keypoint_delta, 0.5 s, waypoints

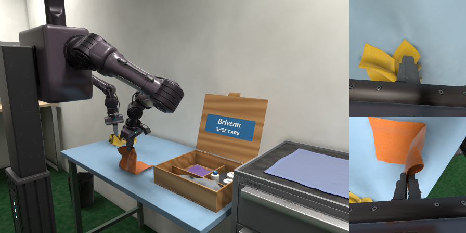R -222 402 1147, -21 94 28, -49 14 -86, 3. L -375 441 1530, 8 99 7, -93 10 -35, 0. Base. Camera 523, 0 21 98, 100 0 0

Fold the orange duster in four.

R559524559449500448453488456 L500500500 B500500500
